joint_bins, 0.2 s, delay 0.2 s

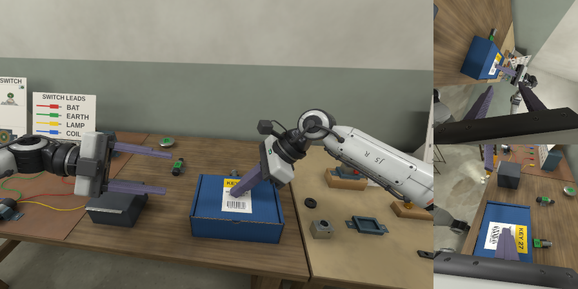R joints 74 23 -70 76 -82 73 -45, 537 16 921, -2 59 -81, 100 4 0, 0. L joints 89 75 -102 101 -11 50 23, 475 179 1020, 21 -95 -25, 51 -12 85, 70. Torso joints 335. Base. Camera 158 13 1323, 82 12 -56, 15 -99 0

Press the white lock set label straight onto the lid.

125 136 127 147 125 124 139 0 128 128 128 127 128 128 128 140 128 128 128 128
